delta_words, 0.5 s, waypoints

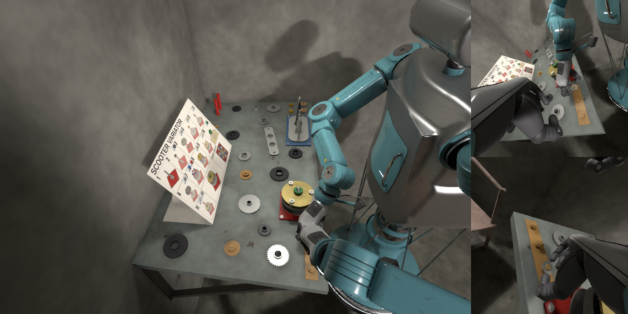R 151 747 396, 0 100 0, -84 0 -54, 18, tips 17 23 107, 17 70 108, 6 43 74. L 117 594 257, 0 100 0, 27 0 -96, 14, tips 17 -27 106, 17 -68 108, 6 -44 74. Base. Camera 757, -8 69 72, 99 12 0

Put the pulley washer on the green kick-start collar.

R right 0 close 10t500506500i500492500m500500499 L right 0 open 1t499500500i500500500m500500500 B500500500
